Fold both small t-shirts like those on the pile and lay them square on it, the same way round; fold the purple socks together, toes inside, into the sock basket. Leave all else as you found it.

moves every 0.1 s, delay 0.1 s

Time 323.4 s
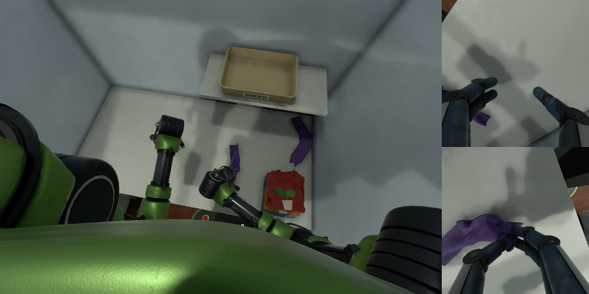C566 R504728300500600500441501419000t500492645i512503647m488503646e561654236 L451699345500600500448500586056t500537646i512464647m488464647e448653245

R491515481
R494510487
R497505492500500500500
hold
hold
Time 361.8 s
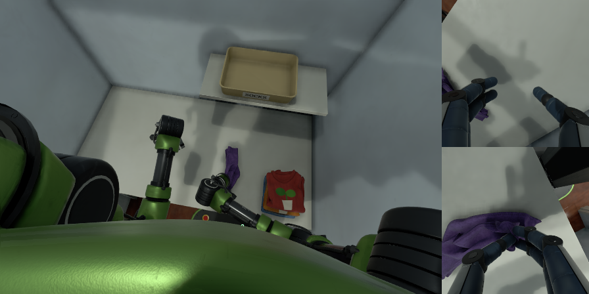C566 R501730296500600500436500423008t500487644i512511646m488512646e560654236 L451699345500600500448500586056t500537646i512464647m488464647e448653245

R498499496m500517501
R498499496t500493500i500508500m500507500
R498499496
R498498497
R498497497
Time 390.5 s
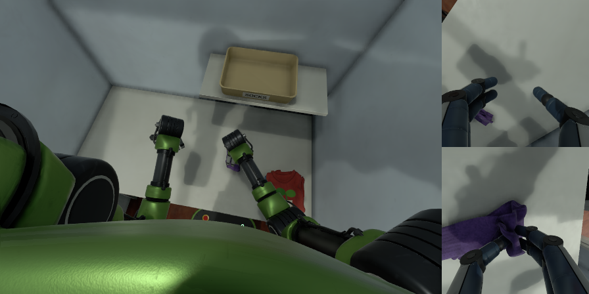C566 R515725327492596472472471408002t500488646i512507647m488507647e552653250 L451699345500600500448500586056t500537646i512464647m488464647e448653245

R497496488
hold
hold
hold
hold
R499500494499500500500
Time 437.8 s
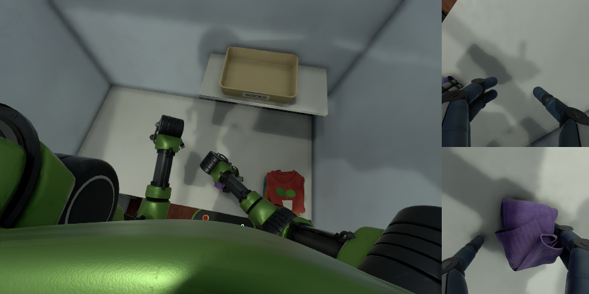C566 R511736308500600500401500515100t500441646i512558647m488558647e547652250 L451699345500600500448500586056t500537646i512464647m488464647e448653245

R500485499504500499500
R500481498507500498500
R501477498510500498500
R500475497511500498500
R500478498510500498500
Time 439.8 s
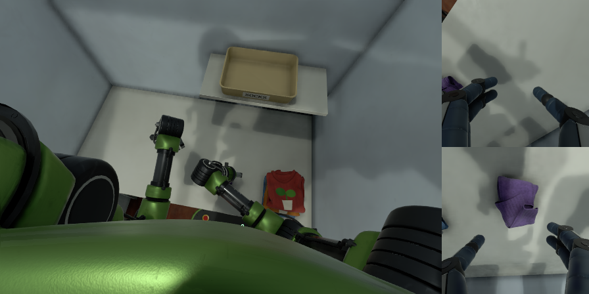C566 R508717312506595531401501515100t500441646i512558647m488558647e553653242 L451699345500600500448500586056t500537646i512464647m488464647e448653245

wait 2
R499499500501500500500t500508500i500493500m500492500
R498498502502500500500t500511500i500489500m500489500
R497498503t500511500i500489500m500489500
R497498503t500511500i500489500m500489500
R498499502t500511500i500489500m500489500
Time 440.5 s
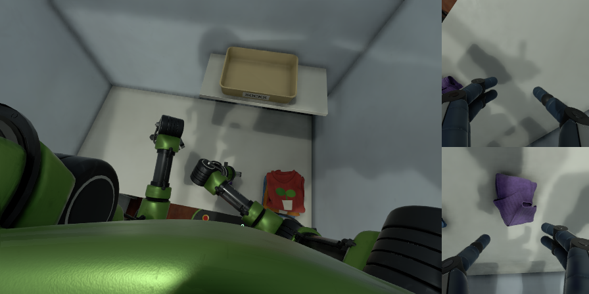C566 R507717313506594533401501515076t500453646i512547647m488546647e552653242 L451699345500600500448500586056t500537646i512464647m488464647e448653245

Rt500511500i500489500m500488500
Rt500512500i500488500m500488500
Rt500512500i500488500m500488500
Rt500508500i500492500m500493500
Rt500508498i500493499m500493499
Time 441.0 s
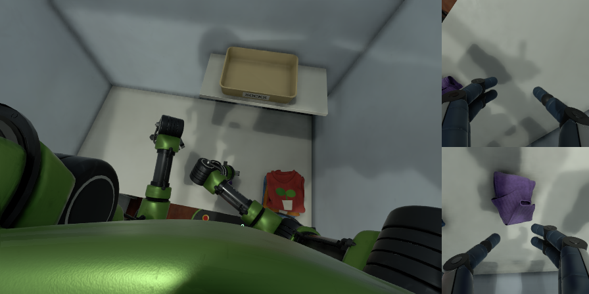C566 R507717314506594533401501515045t500469646i512531647m488531647e552653243 L451699345500600500448500586056t500537646i512464647m488464647e448653245

Rt500504500i500496500m500496500
Rt500507498i500494499m500494499
R499504497498500500500t500499500i500499500m500499500
R498511496495500501500t500499500i500499500m500499500
R497518494492500501500t500498501
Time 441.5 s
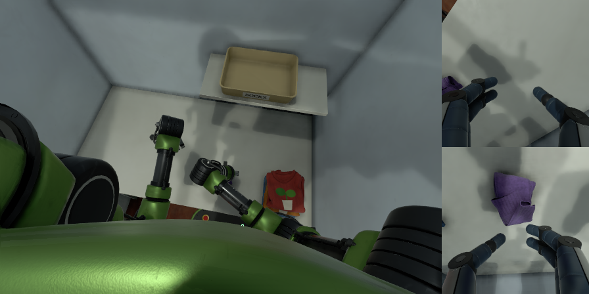C566 R507718313506595531401501515034t500474645i512525646m488525646e551653243 L451699345500600500448500586056t500537646i512464647m488464647e448653245

R498523494489500502500
R498525494486500503500
R498524495485500503500
R499523496485500503500
R500520497487500502500
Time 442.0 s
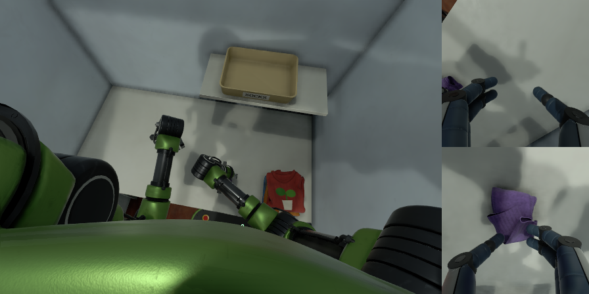C566 R506728311503599514401501515034t500474645i512525647m488525647e547652248 L451699345500600500448500586056t500537646i512464647m488464647e448653245

R500518498488500502500
R500515499490500502500
R501513499492500502500
R501511499
R501509499
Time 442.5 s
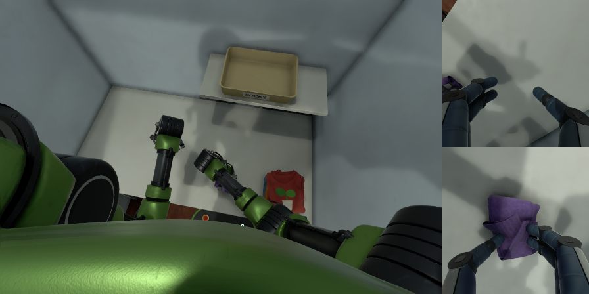C566 R506734311500600500401500515034t500474645i512525647m488525647e544651253 L451699345500600500448500586056t500537646i512464647m488464647e448653245

R500507499
R500505499
hold
Rm500501500
hold
hold
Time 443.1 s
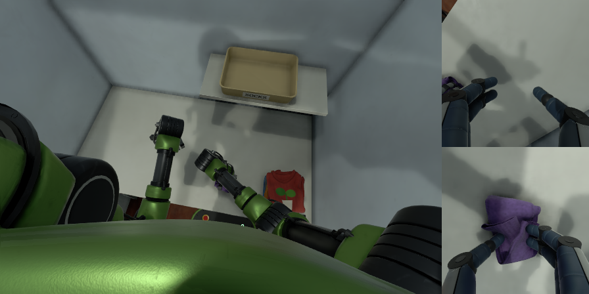C566 R506736311500600500401500515034t500474645i512525646m488524646e543651254 L451699345500600500448500586056t500537646i512464647m488464647e448653245

Rt500501500i500499500m500500501
Rt500505500i500496500m500496500
hold
Rm500495500
Rt500505500i500496500m500496500
Rt500505500m500496500
Rt500505500i500496500m500495500
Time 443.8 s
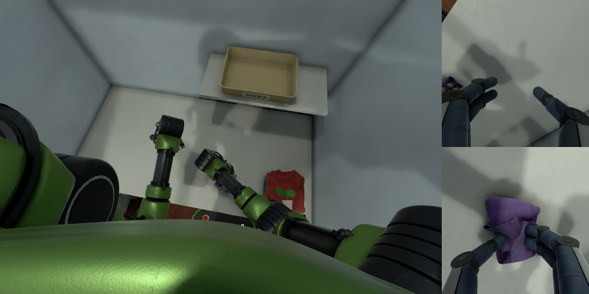C566 R506736311500600500401500515025t500479646i512522646m488520646e543651254 L451699345500600500448500586056t500537646i512464647m488464647e448653245

Rt500505500i500496500
Rt500505500m500495500
Rt500501500i500496501m500495500
Ri500496500m500495500
Ri500495500m500494500
Ri500494499m500494499
Rm500493499
Ri500494500m500493499
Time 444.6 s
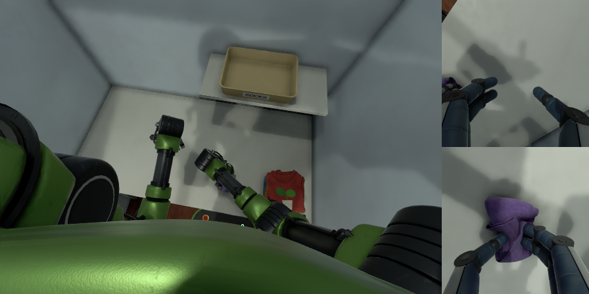C566 R505736311500600500401500515018t500480646i512517647m488514647e543651254 L451699345500600500448500586056t500537646i512464647m488464647e448653245

hold
Ri500495500m500493499
Rt500503499i500498499m500497499
Rt500511496i500492497m500492497
Rt500507498i500494498m500494498
Rt500517493i500486495m500486494
Rt500526487i500479491m500478489
Rt500528485i500477489m500476488
hold
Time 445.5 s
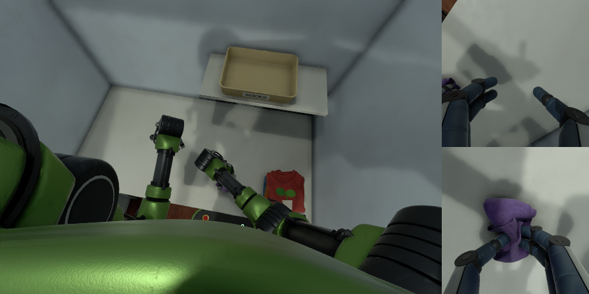C566 R505736311500600500401500515009t500485644i512511646m488509646e543651254 L451699345500600500448500586056t500537646i512464647m488464647e448653245

Ri500479490
Rt500525487
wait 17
R501499499
R501494499
R502488499501495499500
R503482499502490499500m500478489
R504476499504485499500
R505473500505481498500
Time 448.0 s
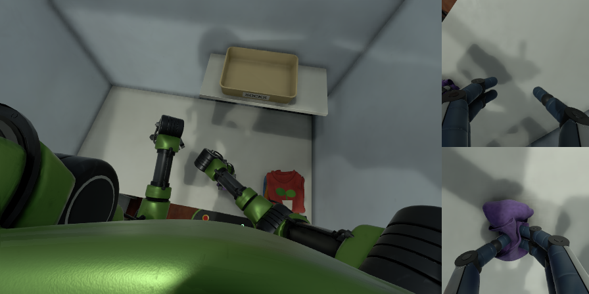C566 R506732311500600501400500509008t500485644i512511646m488509646e546652251 L451699345500600500448500586056t500537646i512464647m488464647e448653245

R506470502506479498500
R507471502506480498500
R505479502504485498500
R503488501
hold
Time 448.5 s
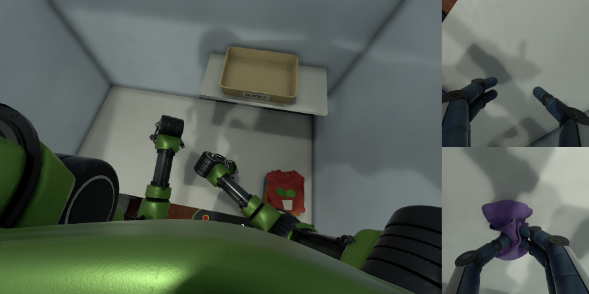C566 R508722312502600508401503484007t500486643i512511646m488509646e551653245 L451699345500600500448500586056t500537646i512464647m488464647e448653245

hold
hold
hold
R501498499
R502492501501498500500
R504484503502495499500
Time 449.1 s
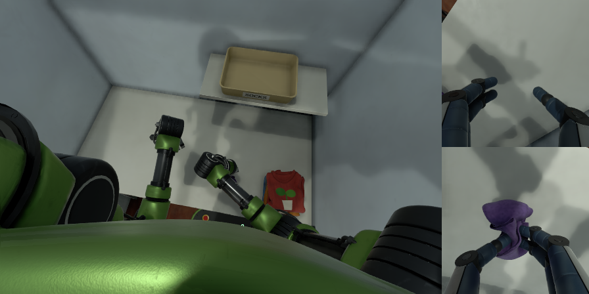C566 R508721312502600508402503482007t500486643i512511646m488509646e551653245 L451699345500600500448500586056t500537646i512464647m488464647e448653245

R505476505503493499500
R506470506503491498500
R507467507503490498500
R508464508503489498500
R508462510503489498500
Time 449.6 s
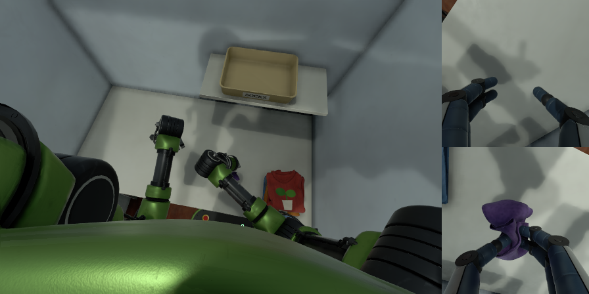C566 R510712314503599511404506473007t500486643i512511646m488509646e553653243 L451699345500600500448500586056t500537646i512464647m488464647e448653245

R509460511504488497500
R509458512504487497500
R510456512505487497500
R510454513505487497500
R511452514505487497500
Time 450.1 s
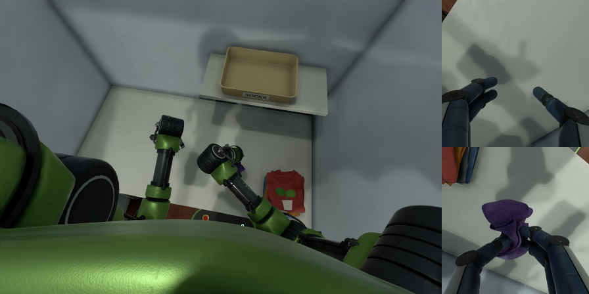C566 R514694320503598517411511456006t500487643i512511646m488509646e555654241 L451699345500600500448500586056t500537646i512464647m488464647e448653245

R511451516504488496500
R512450518504489496500
R512450520504490496500
R513449521504490497500
R513449521504490497500
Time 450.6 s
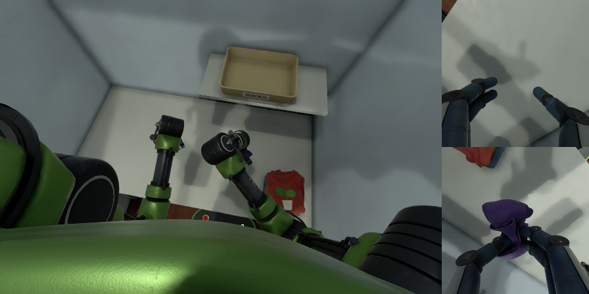C566 R518674327505597523420518443005t500488642i512511646m488509646e553653243 L451699345500600500448500586056t500537646i512464647m488464647e448653245

R513448521504490497500
R512447520504490496500
R511446520504491496500
R510444518504493496500
R510442517504494497500t500521489
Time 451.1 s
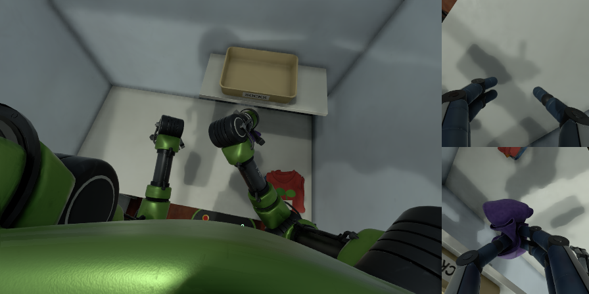C566 R523653336505596529429524434005t500488642i512511646m488509646e548652252 L451699345500600500448500586056t500537646i512464647m488464647e448653245

R509442516505495497500
R509443516505496498500
R508448518505496498500
R509453521504496498500
R509459526501497498500
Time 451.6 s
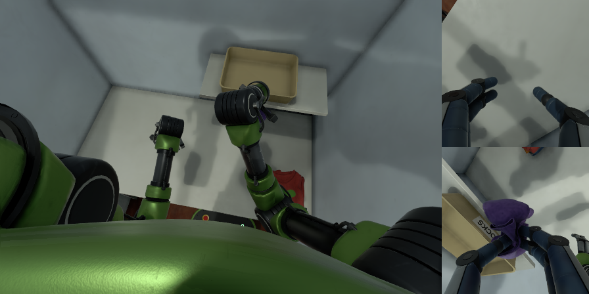C566 R526631344506594535434530431005t500488642i512511646m488509646e541648265 L451699345500600500448500586056t500537646i512464647m488464647e448653245

R510464532499498499500
R510470539497499500500
R510475543496500501500
R510482544495500501500
R509488543495501501500
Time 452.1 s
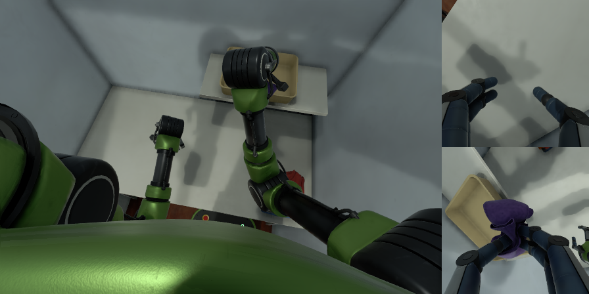C566 R530618358506595532436528429004t500488642i512511646m488509646e537638284 L451699345500600500448500586056t500537646i512464647m488464647e448653244

R509495540494501502500
R508500538494502502500
R508504535493502502500
R507506533494502502500
R507508531494501502500
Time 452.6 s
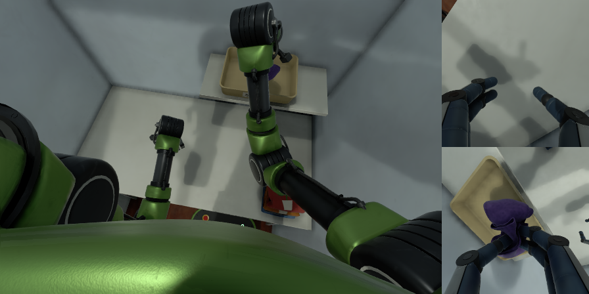C566 R533617375505597523434520428004t500488642i512511646m488509646e538630296 L451699345500600500448500586056t500537646i512464647m488464647e448653244

R505509527495501502500
R504507518
hold
hold
R501499499
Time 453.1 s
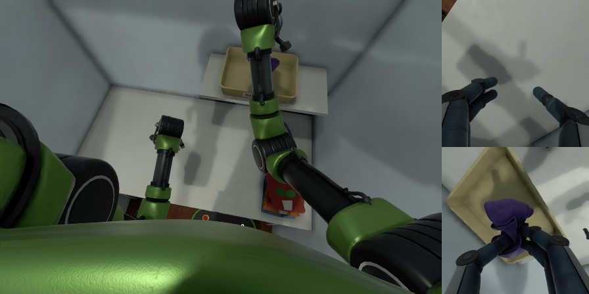C566 R535620383503598517432515428004t500488642i512511646m488509646e539626300 L451699344500600500448500586056t500537646i512464647m488464647e448653244

hold
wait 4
R501499498
hold
hold
R502503504498500500500
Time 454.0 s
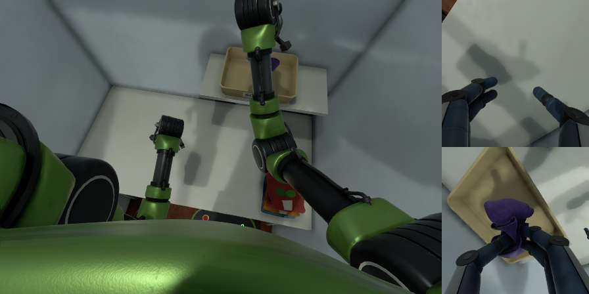C566 R535620383503598517432515428004t500488642i512511646m488509646e539626300 L451699344500600500448500586056t500537646i512464647m488464647e448653244

R503508509497501501500
R505513514495501501500
R505518516494502501500
R505521516493502502500
R504524516493502502500
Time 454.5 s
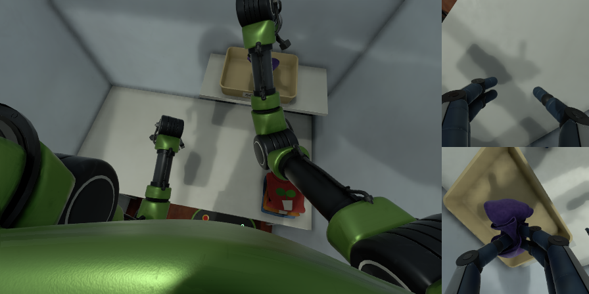C566 R536624388503599511431510428004t500489642i512511646m488509646e540624303 L451699344500600500448500586056t500537646i512464647m488464647e448653244

R504526513494502502500
R503528511494502501500
R502530508495502501500
R502531506496501501500
R502530504497501501500
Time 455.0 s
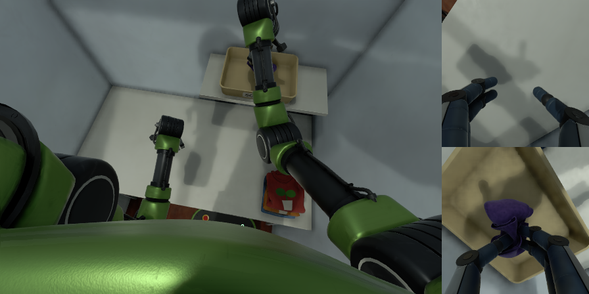C566 R537636393501600502429502430004t500489642i512511646m488509646e542622305 L451699344500600500448500586056t500537646i512464647m488464647e448653244

R501528501
R501525500
R501521499
R501516499
R501512498
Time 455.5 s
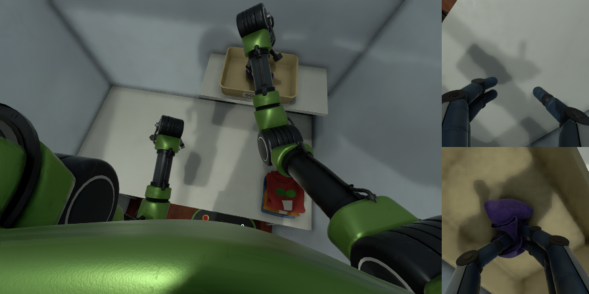C566 R537647394500600500429500430004t500489642i512511646m488509646e543624304 L451699344500600500448500586056t500537646i512464647m488464647e448653244

R501508498
R500505499
R500503499
hold
hold
